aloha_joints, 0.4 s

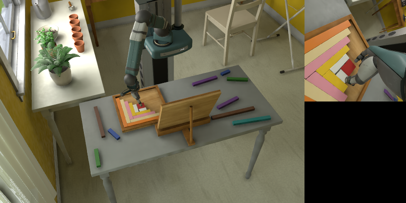R joints 46 43 101 55 133, 385 -310 825, 39 23 -89, -92 10 -38, 38, tips 15 10 124, 15 83 125, 6 44 74. Torso joints 620. Base. Camera 1689 -665 2216, -66 22 -72, 37 93 -5
[0.795, 0.755, 1.768, 0.965, 2.321, 0.40, 0.015, 0.010, 0.124, 0.015, 0.083, 0.125, 0.006, 0.044, 0.074, 0.620, 0.000, 0.000, 0.000]

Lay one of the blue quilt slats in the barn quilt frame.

[0.794, 0.740, 1.772, 0.978, 2.322, 0.40, 0.015, 0.010, 0.124, 0.015, 0.083, 0.125, 0.006, 0.044, 0.074, 0.620, 0.000, 0.000, 0.000]
